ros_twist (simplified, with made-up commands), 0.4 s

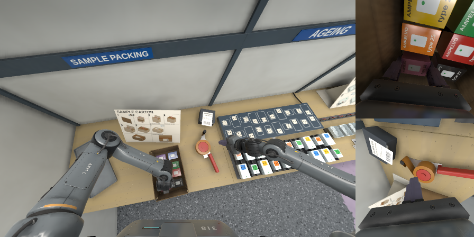R 372 -276 983, 30 41 -86, -82 -34 -45, 0. L 116 78 861, -19 5 -98, 21 -97 -9, 63. Base. Head 0 67. Camera 218 0 1732, 39 0 -92, 0 -100 0

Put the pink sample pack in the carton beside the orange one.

right_twist: {linear: {x: 0.000, y: 0.000, z: 0.000}, angular: {x: 0.00, y: 0.00, z: 0.00}}
right_gripper: {position: 0.000}
left_twist: {linear: {x: 0.001, y: 0.000, z: -0.003}, angular: {x: 0.00, y: 0.00, z: 0.00}}
left_gripper: {position: 0.078}
cmd_vel: {linear: {x: 0.000, y: 0.000}, angular: {z: 0.000}}
head: {pan: 0.00, tilt: 0.00}
